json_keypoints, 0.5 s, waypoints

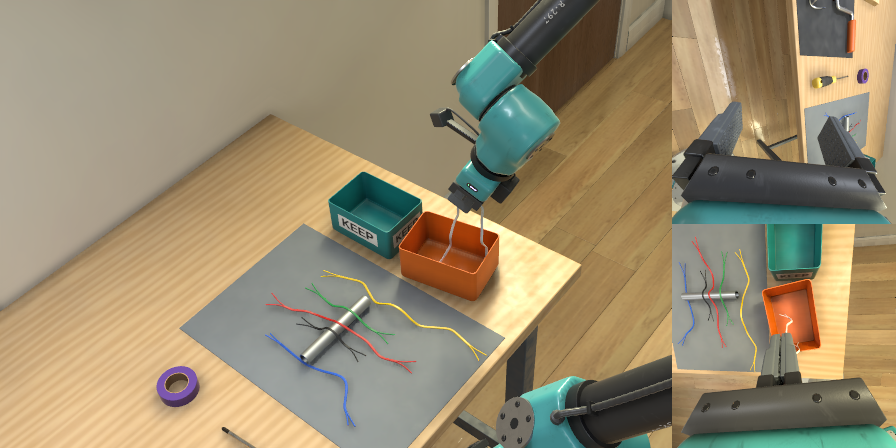R 601 -112 987, 43 -16 -89, -37 -93 -2, 0. L 546 382 967, 65 8 -76, 60 -67 44, 94. Camera 502 836 1879, 22 -68 -70, -97 -20 -11
{"right": {"points": [548.8, -93.0, 1093.0, 604.6, -102.5, 986.7, 597.1, -121.2, 986.3]}, "left": {"points": [468.1, 372.9, 1057.9, 580.1, 344.1, 992.4, 511.9, 420.2, 941.7]}}

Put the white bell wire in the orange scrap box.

{"right": {"points": [595.4, -114.9, 998.9, 625.6, -113.2, 882.4, 619.1, -132.2, 882.1]}, "left": {"points": [468.2, 373.0, 1058.0, 580.1, 344.2, 992.5, 512.0, 420.3, 941.8]}}
